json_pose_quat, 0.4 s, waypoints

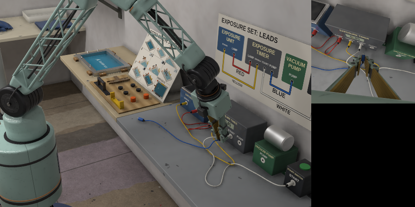R 683 -539 87, 39 10 -91, 18 -98 -3, 14. Base. Camera -151 -1519 886, 43 78 -46, 88 -48 0
{"arm": {"position": [0.683, -0.539, 0.087], "rotation": [0.031, -0.975, -0.086, -0.204], "gripper": 0.014}, "base": [0.000, 0.000, 0.000]}

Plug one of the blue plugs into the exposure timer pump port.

{"arm": {"position": [0.709, -0.562, 0.066], "rotation": [0.002, -0.978, 0.000, -0.211], "gripper": 0.000}}
